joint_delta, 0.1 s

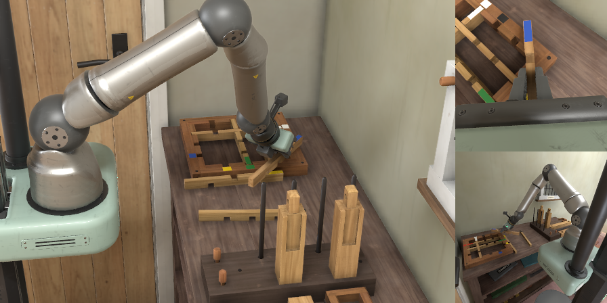R joints 8 53 33 117 -3 -18 141, 555 266 74, 45 50 -74, 75 -66 0, 13. Torso joints 585. Base. Camera 157 -1336 1041, 14 85 -51, 99 -15 1

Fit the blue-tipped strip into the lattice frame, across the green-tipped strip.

R599568609459345644427488 B500500500
